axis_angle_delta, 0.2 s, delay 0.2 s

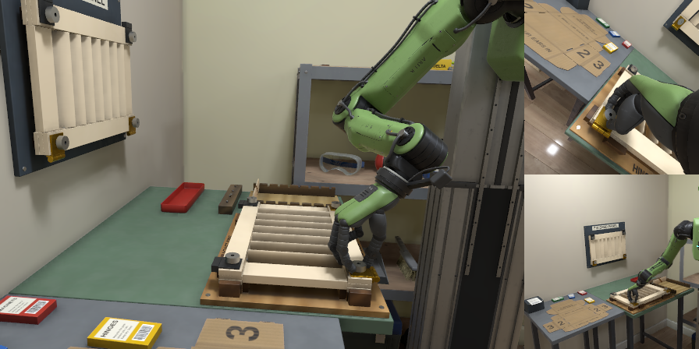R 305 -403 61, 4 6 -100, 13 -99 -5, 14, tips 9 32 123, 24 61 124, 5 61 125, -10 43 55. Base. Camera 950 -539 364, -97 -6 -23, -7 100 4

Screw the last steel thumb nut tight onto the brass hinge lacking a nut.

position: 0.0 0.0 -0.1; rotation: 0.04 0.16 -0.99 2.0; gripper: 0.0; thumb: 1.5 3.4 -1.6; index: -0.2 -1.4 -0.5; middle: 0.0 -1.5 -0.7; ring: 0.0 0.0 0.0
base: 0.0 0.0 0.0
